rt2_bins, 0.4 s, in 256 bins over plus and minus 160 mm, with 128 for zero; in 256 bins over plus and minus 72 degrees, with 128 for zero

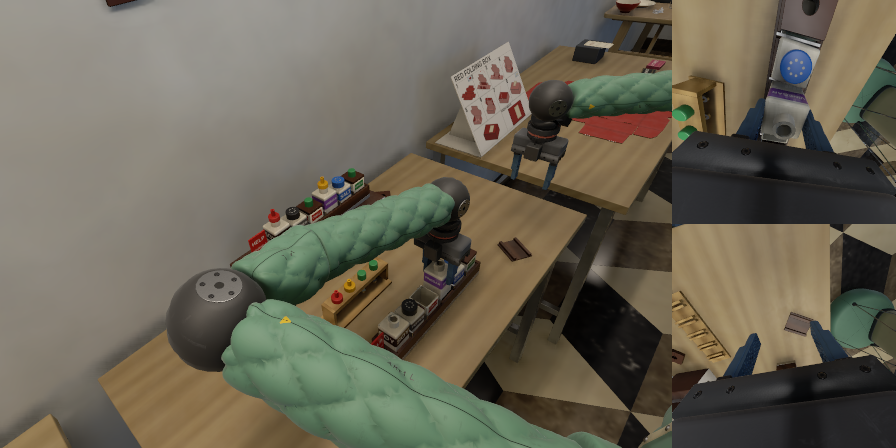R 644 -360 182, 0 0 -100, -98 -18 0, 70. L 625 -6 104, 0 0 -100, -99 -16 0, 48. Camera 216 522 807, 64 -42 -64, -60 -79 -9

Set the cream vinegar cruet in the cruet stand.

0 128 128 128 128 128 128 92 128 128 120 128 128 128 166
